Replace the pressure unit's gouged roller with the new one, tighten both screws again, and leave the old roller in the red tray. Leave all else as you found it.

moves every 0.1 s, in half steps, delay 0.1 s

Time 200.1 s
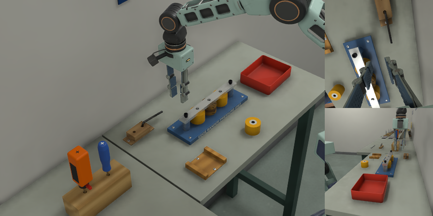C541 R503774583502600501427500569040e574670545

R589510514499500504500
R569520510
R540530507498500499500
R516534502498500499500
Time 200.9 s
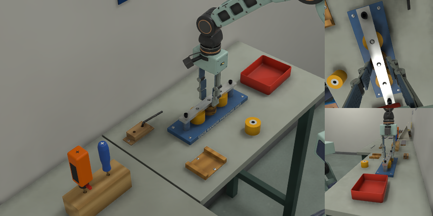C541 R525782587499600500427499569040e584660547

hold
R498500499500500500460
hold
R500500500
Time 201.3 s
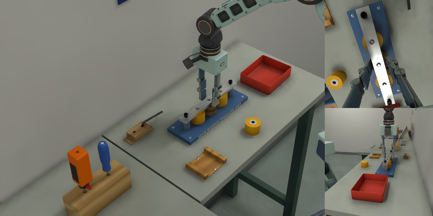C541 R525782587499600500427499569038e584660547

hold
hold
hold
hold
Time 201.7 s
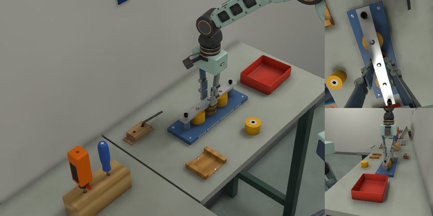C541 R525782587499600500427499569028e584660547

hold
R500498500
R500494500
R500486500
R500478500
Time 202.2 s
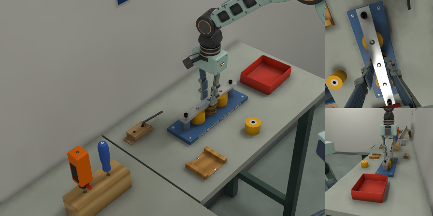C541 R525782587499600500427499569027e584660547

R500476500
R500476500
R500484500
R500490500
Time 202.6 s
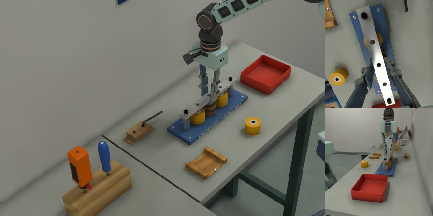C541 R525777587499600500427499569027e586658546

hold
hold
hold
R493496512
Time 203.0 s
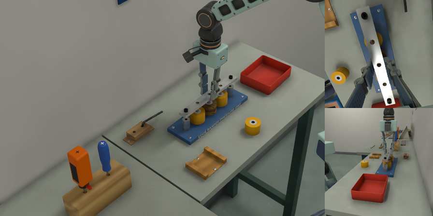C541 R525776587499600500427499569027e586658546

R484492530
R471492555
R464496574
R463508582
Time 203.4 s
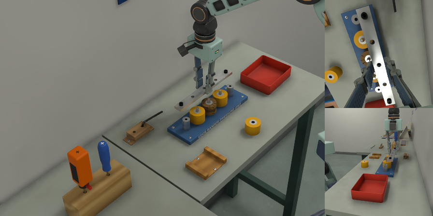C541 R520775596499600500427499569027e584661550

R468522580
R476542559
R485560537
R492566514
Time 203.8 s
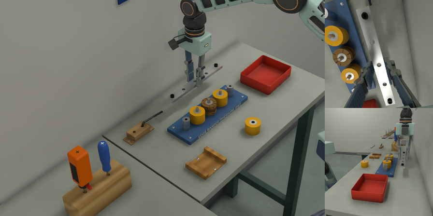C541 R514782611499600499427500569027e577674560

R499562504
R500548500
R502530501
R503516499
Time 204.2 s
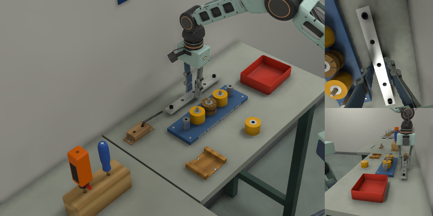C541 R513794612499600500427499569027e573681563

R500506500
R500502500
R500502500500500500512
hold
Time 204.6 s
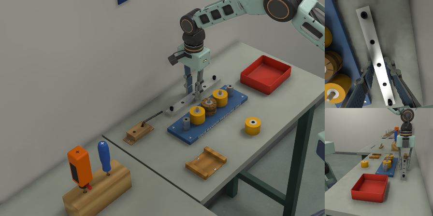C541 R513796612499600500427499569027e572682563

hold
hold
hold
hold
R500484500
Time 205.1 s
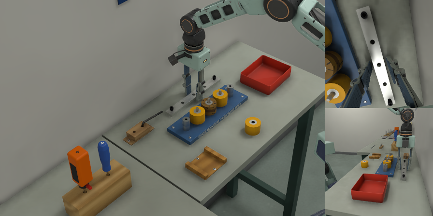C541 R513796612499600500427499569040e572682564

R501464498
R501438496
R506424490501500498524
R515432467
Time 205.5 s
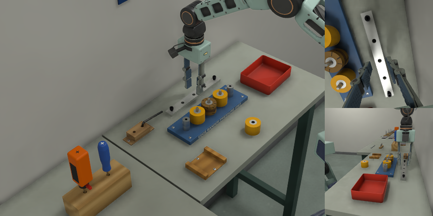C541 R514787611499600500427499569040e574678562

R526452441
R535472419
R539488412
R535508424
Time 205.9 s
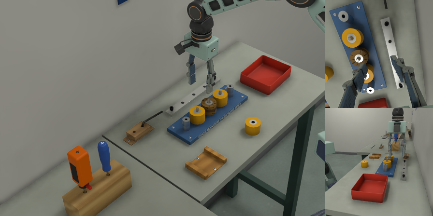C541 R521777595499600501427498569064e583663550

R527522444
R514536469498500499500
R504542489
R501534498
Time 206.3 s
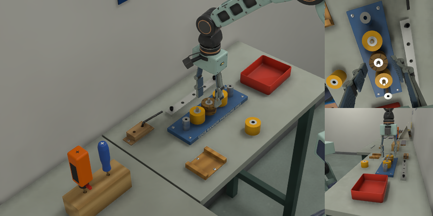C541 R525783587499600501427499569064e584660547

R499520502
R500508500
hold
hold
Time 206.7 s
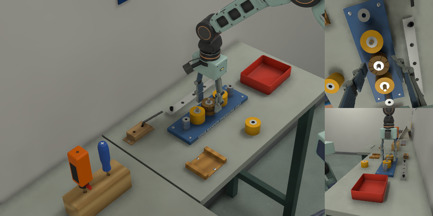C541 R525787587499600500427499569064e582662548

R500500500500500500460
R499500502500500500460
R499500502500500500460
R500500500500500500460
R500500500500500500490
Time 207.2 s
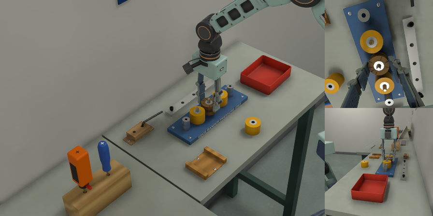C541 R525787587499600500427499569049e582663548

R500500500500500500490
R500500500500500500490
hold
hold
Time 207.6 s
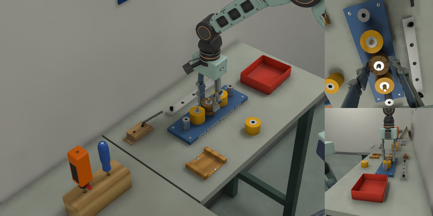C541 R525787587499600500427499569049e582663548

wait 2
R500494500
R500484500
R500466500
R500450500
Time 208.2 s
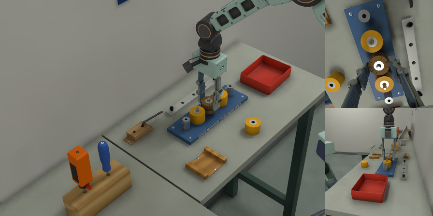C541 R525785587499600500427499569048e582662548

R500436500
R504430501
R518436514
R535454531
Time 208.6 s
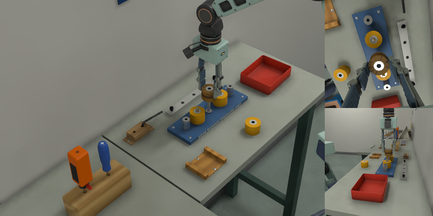C541 R526771588499600500427499569048e588657545

R555478550
R572496563
R580506569
R581506571
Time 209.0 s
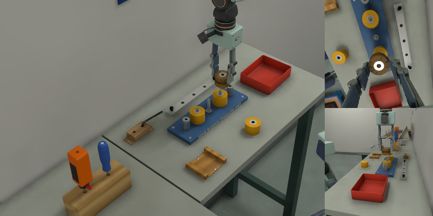C541 R539767599499600500427499569048e595653548

R580506569
R582506569
R581506571
R581506571
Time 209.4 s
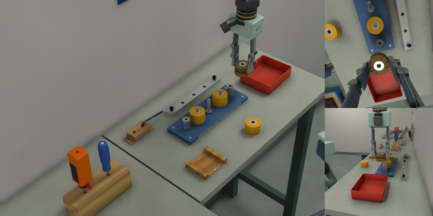C541 R557768615499600500427499569048e601652554

R582508569
R578510568
R564520556
R545532539
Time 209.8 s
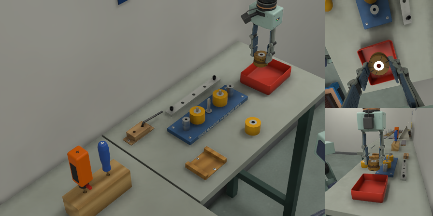C541 R574770630499600500427499569048e605653562

R524534520
R508528507
R502516501
hold
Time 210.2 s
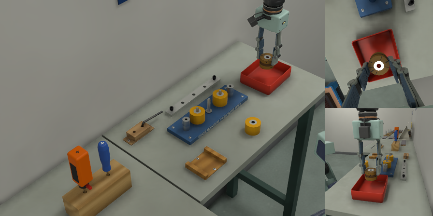C541 R579777634499600500427499569048e605656568

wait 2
R500500500
R497504497
R491512490
R486526486
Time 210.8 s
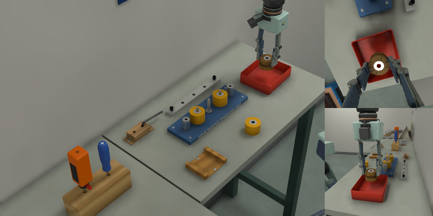C541 R578778634499600501427499569048e605656568

R484544485
R489552489
R493546495
R498534499
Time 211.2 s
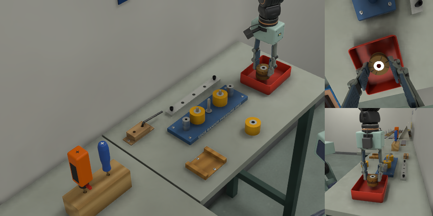C541 R575787631500600500427499569048e602659570

R500518500
R500508500
hold
R500502500500500500511
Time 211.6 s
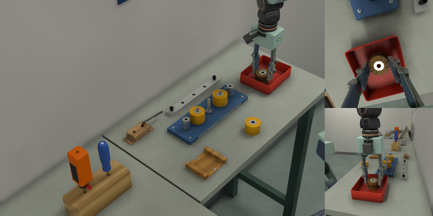C541 R575791631499600501427499569048e600661572

hold
hold
hold
hold
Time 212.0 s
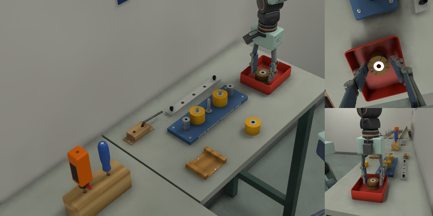C541 R575791631499600501427499569060e600661572

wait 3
R502486501
R500466500
R500440500
R500422496
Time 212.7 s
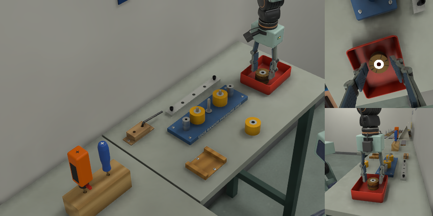C541 R575788631499600501427499569060e601660570

R494426478
R489444457
R483470431
R477490411500500500504
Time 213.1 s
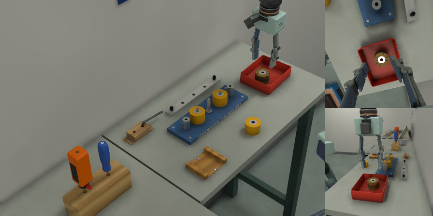C541 R574773626499600501427499569060e606652561

R473500401
R473502401
R473502401498500499500
R475504402
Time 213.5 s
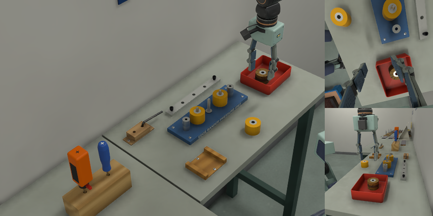C541 R569772605499600501427498569064e609646549

R474504399
R474502399
R474504403
R476510409
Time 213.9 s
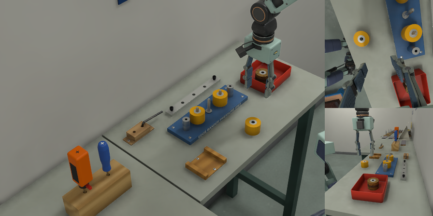C541 R563772584499600501427498569064e612643540

R483526431
R486538454
R494540478
R499532493
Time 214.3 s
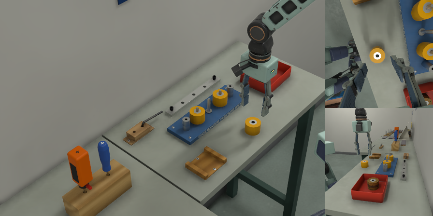C541 R559777568499600501427499569064e610643536

R500516500
hold
hold
hold
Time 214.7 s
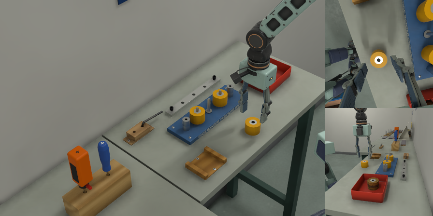C541 R559782567499600500427499569064e607644537

R500506500
R500516500
R502526501
R500532500
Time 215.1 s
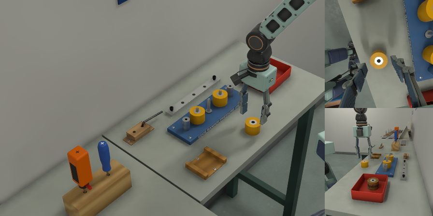C541 R559784567499600500427499569064e606645537

R500534500
R500530500
R500522500
R500514500
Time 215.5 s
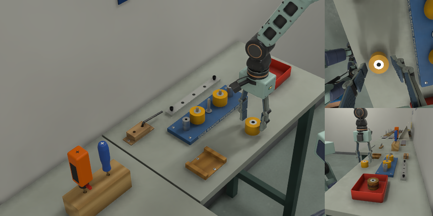C541 R559791567499600500427499569064e601648540

hold
R500502500
hold
R500500500500500500460
R500500500500500500460
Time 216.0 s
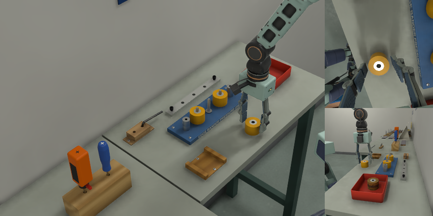C541 R559792567499600500427499569064e599649541

R500500500500500500460
R500500500500500500460
R500500500500500500490
R500500500500500500490
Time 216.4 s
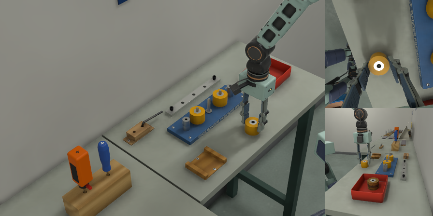C541 R559792567499600500427499569048e599649541

R500500500500500500490
hold
hold
hold
R500486500
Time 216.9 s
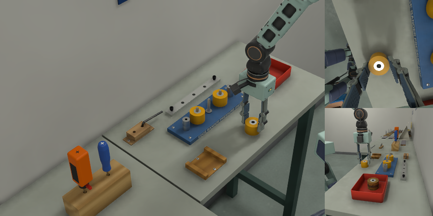C541 R559792567499600500427499569048e599649541

R499468502
R499442502
R497424501
R489418506
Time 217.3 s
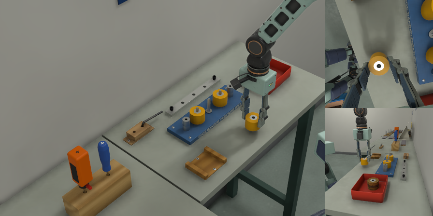C541 R559785567499600500427499569048e604646538

R477428514
R455452527
R434476540
R421490548
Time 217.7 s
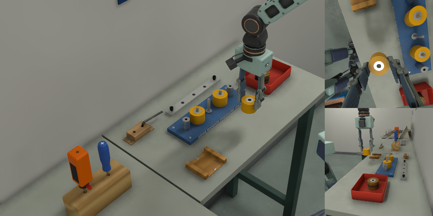C541 R553770571499600500427499569048e610643536

R415496550
R416498548
R419500547
R435508539
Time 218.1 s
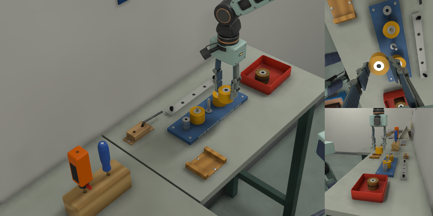C541 R533769582500600500427500569048e593652543

R457516526
R478516513
R491514505
hold
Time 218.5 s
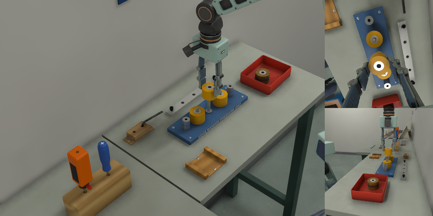C541 R525771587499600500427500569048e588657546

R503502499
hold
hold
R500502500
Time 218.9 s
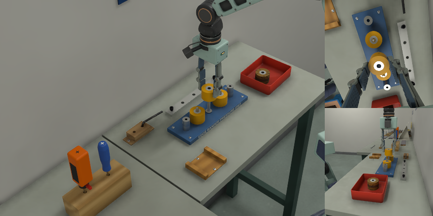C541 R525772587499600500427499569048e588657546

R500506500
R500512500
R500516500
R501522498
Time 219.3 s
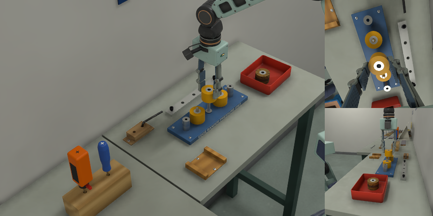C541 R525774587499600500427499569048e588657546

R501528498
R500534500
R500540500498500499500
R500538500
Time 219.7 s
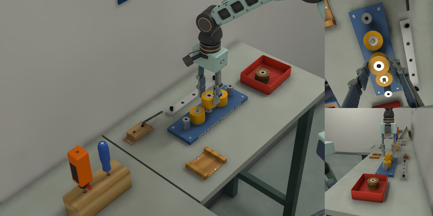C541 R525781587499600500427499569048e585659547

R500532500
R500522500
R500512500
hold
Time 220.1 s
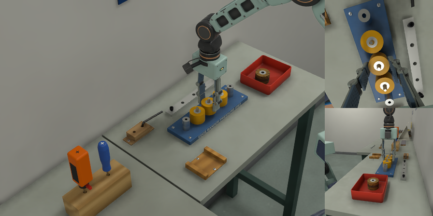C541 R525787587499600500427500569048e582662549

hold
R500502500501500498516
hold
hold
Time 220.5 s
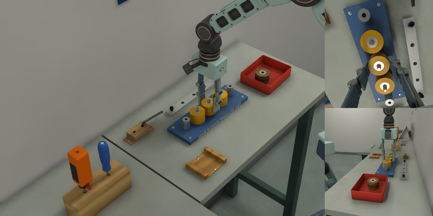C541 R525787587500600500427500569052e582663549

hold
hold
hold
R500492500
R500478500
